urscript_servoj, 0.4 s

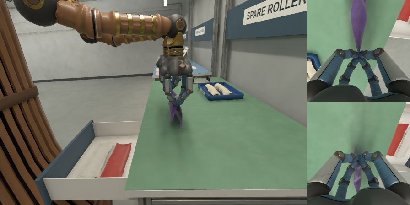R joints -23 30 -1 56 -2 -87 -117, 701 14 958, 0 -6 -100, -78 62 -4, 4, tips 0 -12 176, 10 -1 174, 2 11 175, -13 0 176. L joints 20 20 -28 75 7 -93 61, 677 250 959, -1 5 -100, -60 -80 -3, 4, tips 0 14 176, 12 0 175, 0 -9 173, -10 1 174. Torso joints 700. Base. Camera 660 -610 1186, -9 93 -34, 100 7 -7
servoj([-0.3991, 0.5290, -0.0256, 0.9756, -0.0403, -1.5189, -2.0421]) # right
rq_move(250) # right
set_thumb([0.000, -0.012, 0.176]) # right
set_index([0.010, -0.001, 0.174]) # right
set_middle([0.002, 0.011, 0.175]) # right
set_ring([-0.013, 0.000, 0.176]) # right
servoj([0.3406, 0.3461, -0.4950, 1.3038, 0.1138, -1.6187, 1.0671]) # left
rq_move(250) # left
set_thumb([0.000, 0.014, 0.176]) # left
set_index([0.012, 0.000, 0.175]) # left
set_middle([0.000, -0.009, 0.173]) # left
set_ring([-0.010, 0.001, 0.174]) # left
set_torso([0.700])
set_base([0.000, 0.000, 0.0000])

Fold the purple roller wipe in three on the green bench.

servoj([-0.3944, 0.5153, -0.0276, 1.0597, -0.0399, -1.5907, -2.0391]) # right
rq_move(255) # right
set_thumb([0.000, -0.006, 0.172]) # right
set_index([0.001, 0.000, 0.168]) # right
set_middle([0.000, 0.000, 0.168]) # right
set_ring([0.000, 0.000, 0.168]) # right
servoj([0.3446, 0.3459, -0.4952, 1.3621, 0.1118, -1.6761, 1.0428]) # left
rq_move(255) # left
set_thumb([0.000, 0.007, 0.172]) # left
set_index([0.003, 0.000, 0.169]) # left
set_middle([0.000, -0.001, 0.169]) # left
set_ring([-0.001, 0.000, 0.169]) # left
set_base([0.000, 0.000, -0.0002])
